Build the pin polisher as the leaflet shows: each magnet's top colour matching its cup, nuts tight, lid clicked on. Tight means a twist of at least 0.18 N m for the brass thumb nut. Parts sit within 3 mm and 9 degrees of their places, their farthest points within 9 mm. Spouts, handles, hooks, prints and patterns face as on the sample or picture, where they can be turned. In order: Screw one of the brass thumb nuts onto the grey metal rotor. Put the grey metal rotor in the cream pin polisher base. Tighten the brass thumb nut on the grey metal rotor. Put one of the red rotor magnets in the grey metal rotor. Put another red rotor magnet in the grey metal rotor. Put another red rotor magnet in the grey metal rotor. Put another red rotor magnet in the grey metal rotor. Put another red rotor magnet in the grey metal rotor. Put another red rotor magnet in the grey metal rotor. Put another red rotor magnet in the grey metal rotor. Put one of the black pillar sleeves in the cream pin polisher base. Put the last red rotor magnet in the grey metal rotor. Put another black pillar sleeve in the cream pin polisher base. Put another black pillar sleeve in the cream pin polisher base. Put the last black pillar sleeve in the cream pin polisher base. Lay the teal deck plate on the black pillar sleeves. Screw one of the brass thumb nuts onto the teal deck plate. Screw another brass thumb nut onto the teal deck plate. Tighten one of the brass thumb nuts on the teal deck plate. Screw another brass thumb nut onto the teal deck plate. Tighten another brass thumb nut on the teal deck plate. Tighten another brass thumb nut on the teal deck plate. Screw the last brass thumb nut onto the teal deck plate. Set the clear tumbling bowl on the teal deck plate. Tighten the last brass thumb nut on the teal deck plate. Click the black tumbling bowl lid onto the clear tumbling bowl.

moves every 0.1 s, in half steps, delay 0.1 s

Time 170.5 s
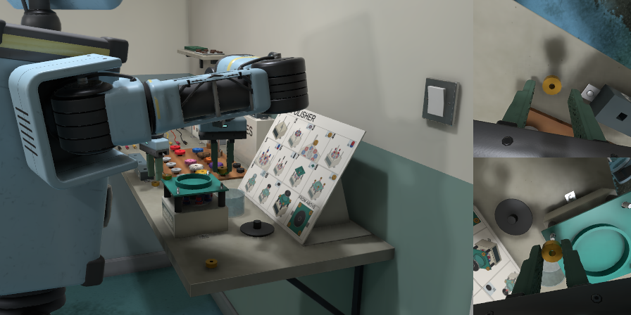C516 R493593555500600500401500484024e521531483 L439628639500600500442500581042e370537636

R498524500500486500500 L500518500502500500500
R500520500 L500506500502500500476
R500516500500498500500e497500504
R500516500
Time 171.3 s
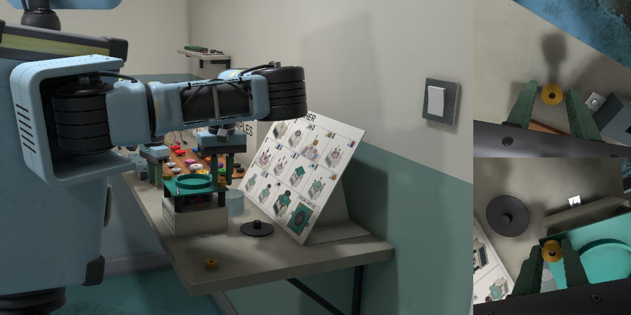C516 R493601555500600500404500474024e521535484 L439632639500600500442500581030e371539636

hold
hold
L500500500500500500494
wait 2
R500504500500548500500
R500504500500596500500
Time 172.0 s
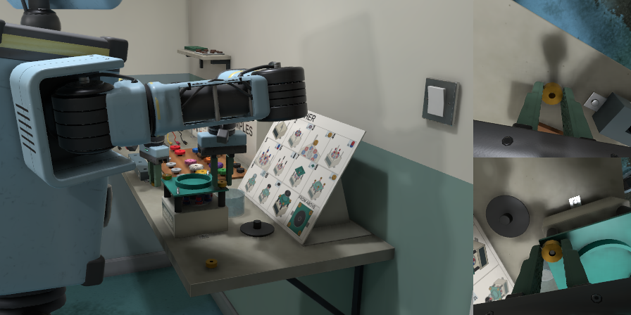C516 R493601555500600500403500478024e521535484 L439632639500600500442500581023e371539636

R500504500500612500500
R500504500500614500500
R500504500500616500500e498492502
R500504500500614500500
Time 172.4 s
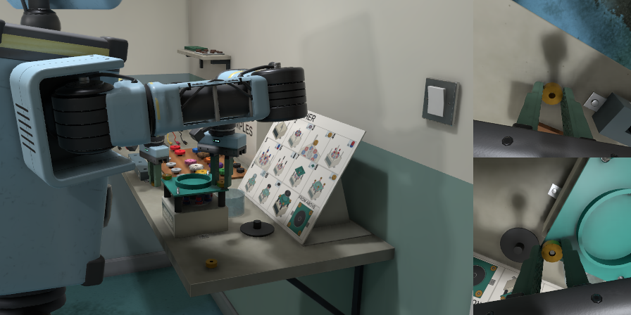C516 R493601555500600500418500557024e521535484 L439632639500600500442500581023e371539636

R500504500500614500500
R500504500500614500500
R500504500500616500500
R500504498500616500500e500492502
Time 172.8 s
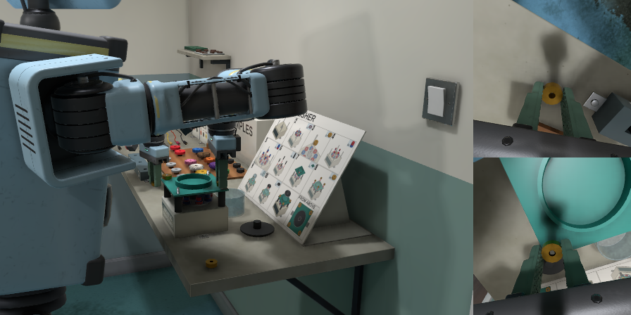C516 R493602555500600500489500599024e521534484 L439632639500600500442500581023e371539636

R500504498500614500500
R500504498498614500500
R500504498500614500500
R500504498500616500500e498492500
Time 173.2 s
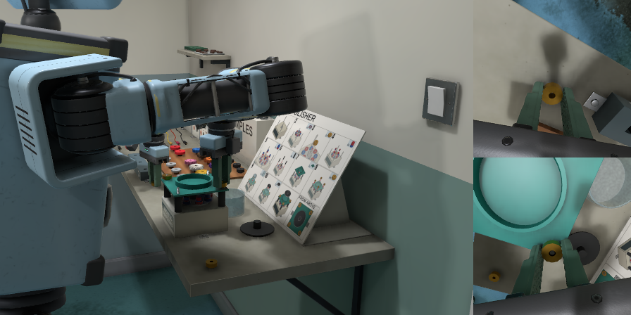C516 R493602555500600500568500574024e521533484 L439632639500600500442500581023e371539636

R500504498500616502500
R500504498500614500500
R500504498500614500500
R500504498500614502500e500490502
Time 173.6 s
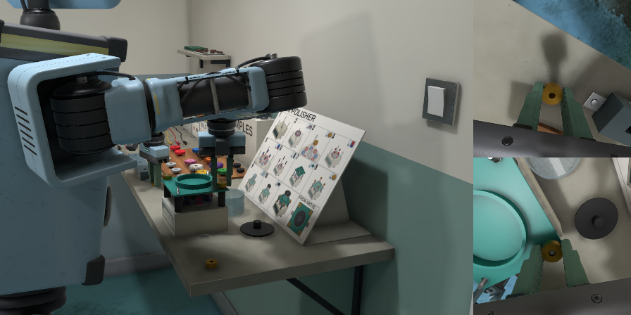C516 R493602555500600500600500497024e520531484 L439632639500600500442500581023e371539636

R498504498500614502500
R498504498500614500500
R498504498500614502500
R498504498500614502500
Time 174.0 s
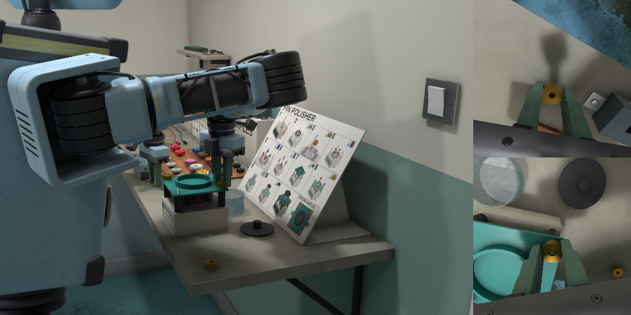C516 R493602555501600500564500423024e520529485 L439632639500600500442500581023e371539636

R498504498500614500500e498488502
R498504500500616500500
R498504500500616500500
R498504500500616500500
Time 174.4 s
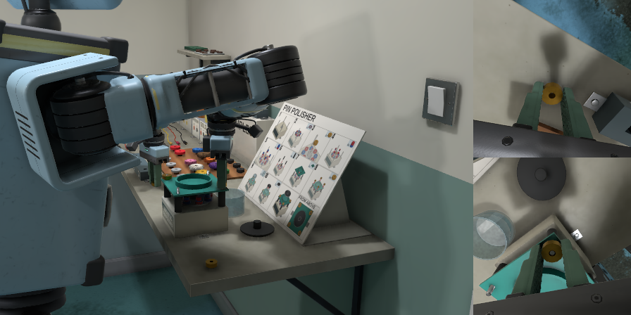C516 R493602555500600500483500401024e519527485 L439632639500600500442500581023e371539636

R498504500500614500500e495488503
R498504500500580500500
hold
R498504500500506500500
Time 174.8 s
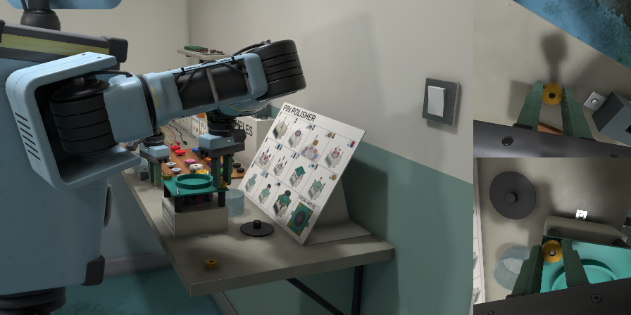C516 R493602555500600500425500433024e519525485 L439632639500600500442500581023e371539636

hold
R500500500
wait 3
R500500500500492500510
R500502500500450500508
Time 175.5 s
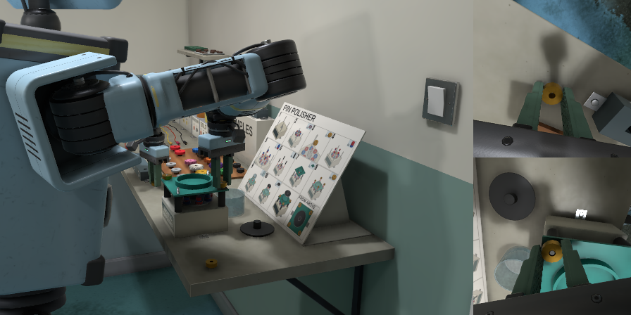C516 R493602555500600500426500433024e519525485 L439632639500600500442500581023e371539636

R498502500500406500500
R498502500500388500500
R500500500500386500500
R500502500500388500500
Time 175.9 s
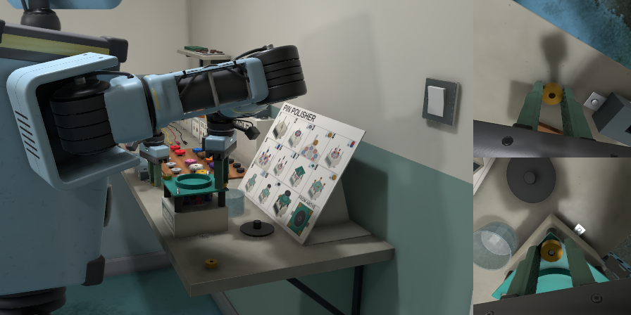C516 R493602555500600500484500401032e519527485 L439632639500600500442500581023e371539636

R500500502500388500500
R500500500500386500500
R500500500500386500500e502504498
R500500500500386500500
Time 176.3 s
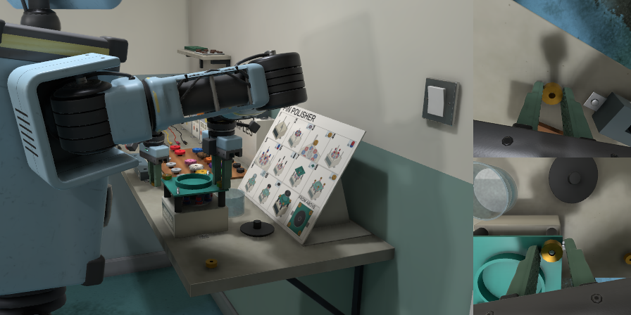C516 R493602555500600500564500423032e520530485 L439632639500600500442500581023e371539636

R500500500500386500500
R500500500500388500500
R500500500500388500500
R500500500500386500500
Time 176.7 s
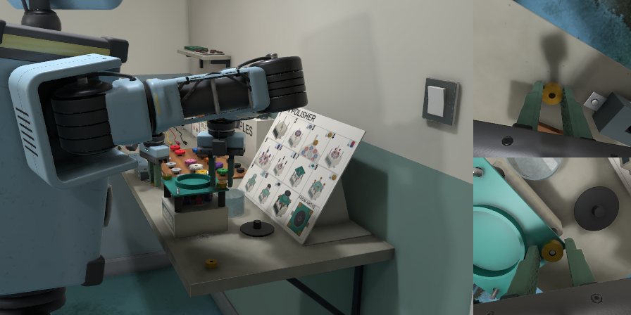C516 R493602555500600500600500497032e520531484 L439632639500600500442500581023e371539636

R500502500500386502500e500502498
R500502500500388502500
R500500500500388500500
R500500498500386500500
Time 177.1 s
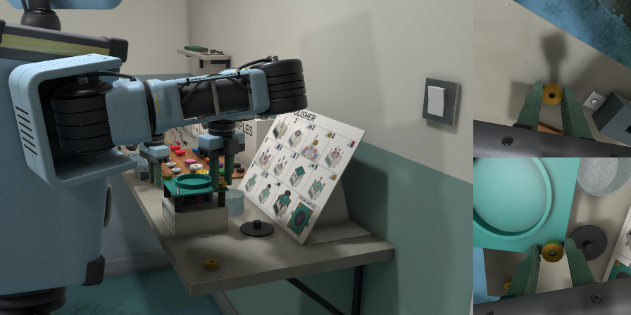C516 R493602555500600500568500573032e520532484 L439632639500600500442500581023e371539636

R502500500500386500500
R502500500500386500500
R500500500500388500500
R500500500500388500500
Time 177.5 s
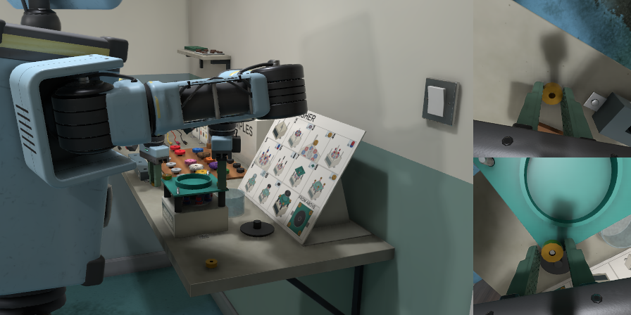C516 R493602555500600500489500599032e521534484 L439632639500600500442500581023e371539636

R500500500500386500500e500498500
R500500500500386500500
R500500500500386500500
R500500500500388500500
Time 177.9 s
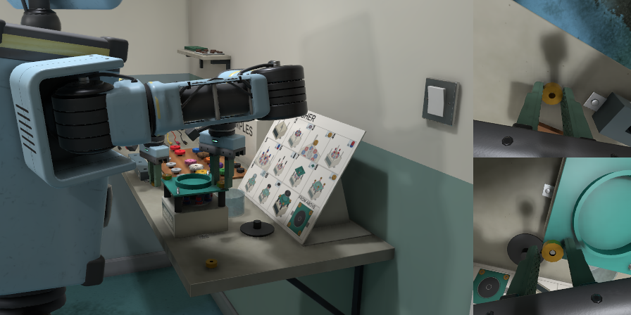C516 R493602555500600500418500557032e521534484 L439632639500600500442500581023e371539636

R500500500500388500500
R500500500500390500500
R500500500500424500500
R500500500500470500500
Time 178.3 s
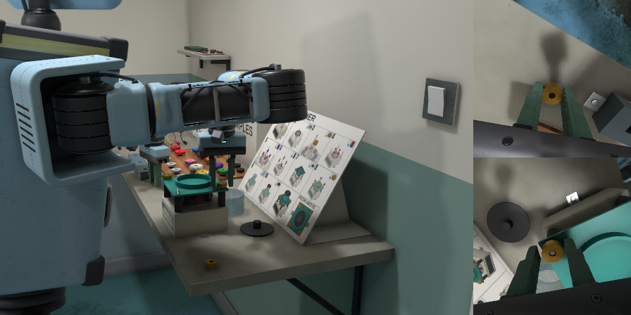C516 R493602555500600500402500480032e521536484 L439632639500600500442500581023e371539636

hold
R498500500500500500500
R498500500500504500486
R500500500500538500500e498492502
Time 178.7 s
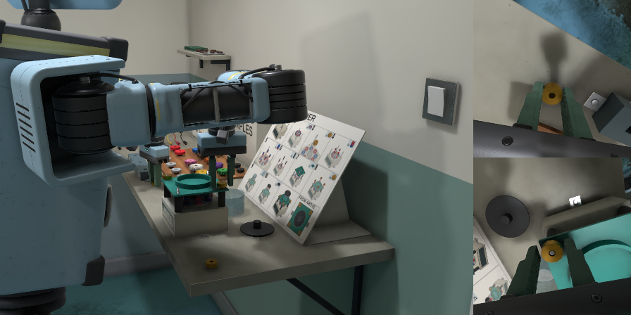C516 R493602555500600500403500474029e521536483 L439632639500600500442500581023e371539636

R500500500500582500500
R500500500500608500500
R500500500500614500500
R500500500500614500500e500494502
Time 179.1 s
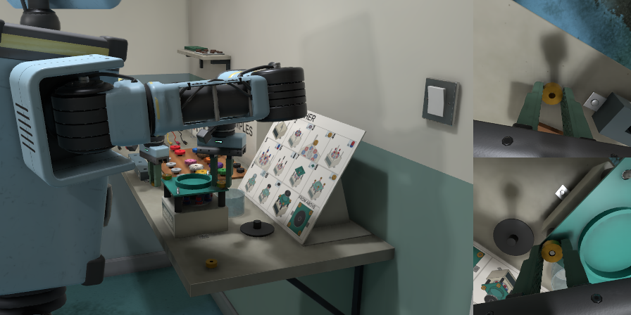C516 R493602555500600500406500535024e521535484 L439632639500600500442500581023e371539636

R500500500500614500500
R500500500500612500500
R500500500500612500500
R500500500500614500500e500492500
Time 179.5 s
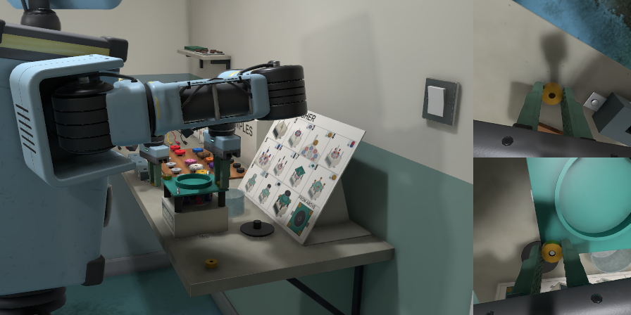C516 R493602555500600500465500594024e521534484 L439632639500600500442500581023e371539636

R500500500500614500500
R500500498500614500500
R500500498500614500500
R500500498500612500500e498490500
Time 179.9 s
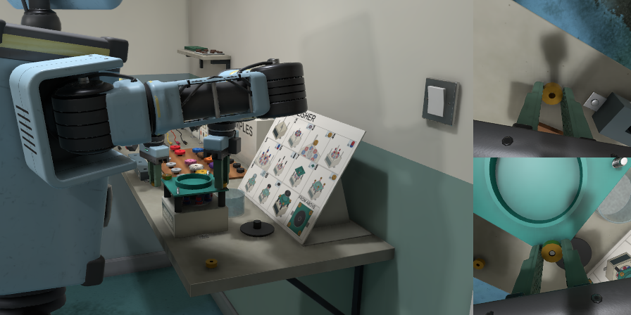C516 R493602555500600500548500588024e521533484 L439632639500600500442500581023e371539636

R500500498500612500500
R500500498500614500500
R500500498500614500500
R500500498500614500500e500490502
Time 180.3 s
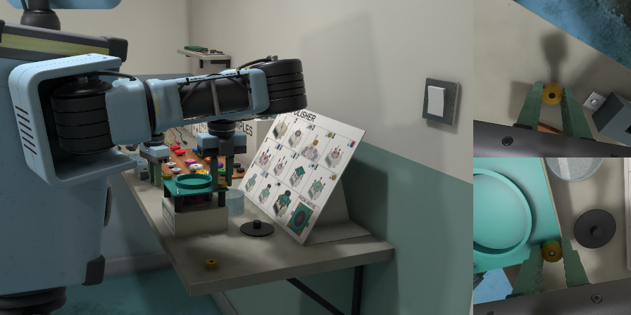C516 R493602555500600500598500522024e520532484 L439632639500600500442500581023e371539636

R500500498500614500500
R500500498500614500500
R500500498500612500500
R498500498500612500500e496488501
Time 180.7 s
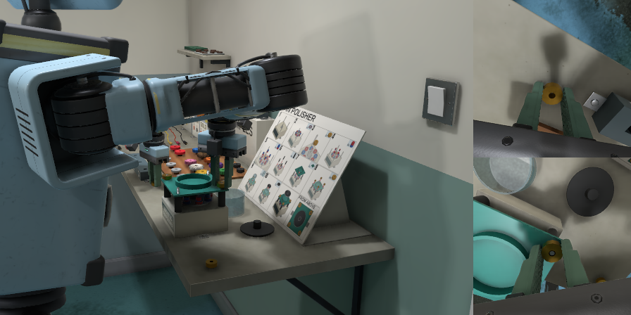C516 R493602555500600500580500441024e520530484 L439632639500600500442500581023e371539636

R498500498500614500500
R498500500500614500500
R498500500500612500500
R498500500500612500500e497488504
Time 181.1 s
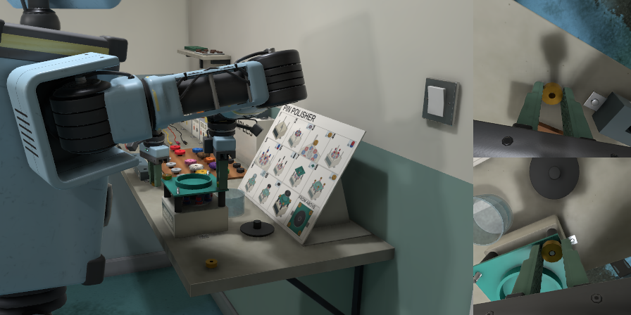C516 R493602555500600500508500400024e520529485 L439632639500600500442500581023e371539636

R498500500500614500500
R498500500500618500500
R498500500500588500500
R498500500500540500500
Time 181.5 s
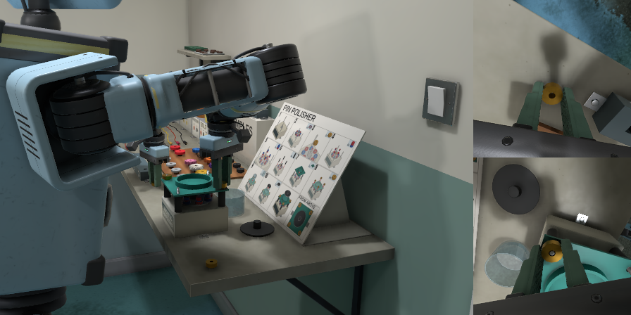C516 R493602555500600500431500428024e519526485 L439632639500600500442500581023e371539636

hold
hold
R498500500500450500510
R500500500500400500508
